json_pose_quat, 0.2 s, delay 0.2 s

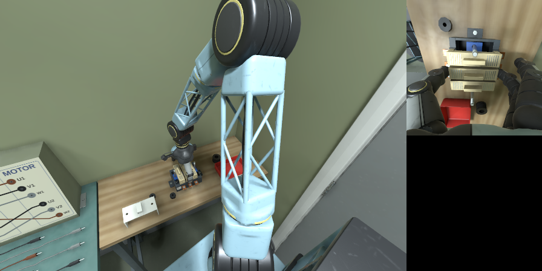R 511 -99 928, 1 0 -100, 98 -19 1, 103, tips 0 -66 176, 30 95 176, 0 61 179, -30 95 176. Camera 8 154 1647, 61 -44 -66, -59 -81 0
{"arm": {"position": [0.511, -0.099, 0.928], "rotation": [0.000, 0.772, 0.635, 0.004], "gripper": 0.103, "thumb": [0.000, -0.066, 0.176], "index": [0.030, 0.095, 0.176], "middle": [0.000, 0.061, 0.179], "ring": [-0.030, 0.095, 0.176]}}

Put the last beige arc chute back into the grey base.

{"arm": {"position": [0.511, -0.099, 0.940], "rotation": [-0.001, 0.772, 0.635, 0.003], "gripper": 0.120, "thumb": [0.000, -0.077, 0.177], "index": [0.030, 0.111, 0.168], "middle": [0.000, 0.071, 0.178], "ring": [-0.030, 0.111, 0.168]}}
